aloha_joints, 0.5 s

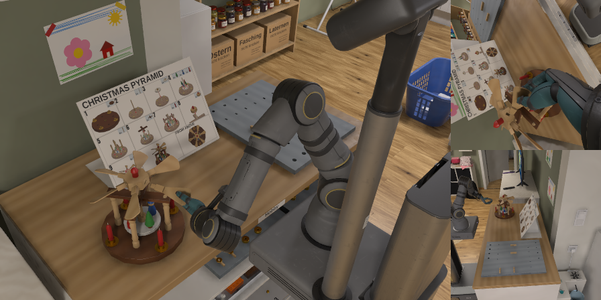R joints -33 23 51 122 101 -87 111, 317 283 199, 99 3 10, 10 -43 -90, 0, tips 13 33 104, 20 43 105, 5 44 105. Torso joints 584. Base. Camera -309 747 971, 56 -54 -63, -69 -72 1
[-0.580, 0.410, 0.886, 2.127, 1.765, -1.517, 1.932, 0.00, 0.013, 0.033, 0.104, 0.020, 0.043, 0.105, 0.005, 0.044, 0.105, 0.584, 0.000, 0.000, 0.000]

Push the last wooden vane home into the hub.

[-0.578, 0.436, 0.866, 2.105, 1.736, -1.506, 1.924, 0.00, 0.015, 0.048, 0.099, 0.017, 0.034, 0.101, 0.005, 0.038, 0.102, 0.584, 0.000, 0.000, 0.000]
